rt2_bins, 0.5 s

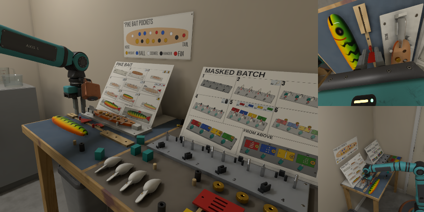R 596 -372 45, 0 0 -100, 69 -73 0, 21. Base. Camera -267 -637 300, 96 -11 -26, -11 -99 3

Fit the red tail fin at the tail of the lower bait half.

0 127 129 123 128 128 128 207 128 128 128
